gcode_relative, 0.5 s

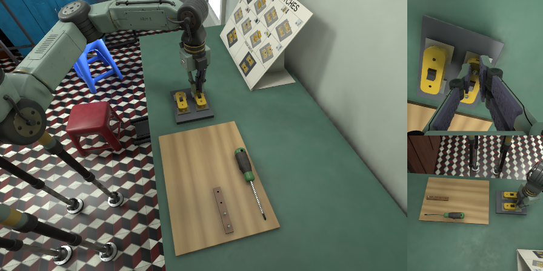R 680 217 56, -1 -1 -100, 90 43 -1, 12. Camera 651 -358 552, 5 58 -81, 99 -11 -2

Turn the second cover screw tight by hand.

G91 G1 X-1.6 Y-0.6 Z0.0 A0.2 B0.1 C14.0 S0.2
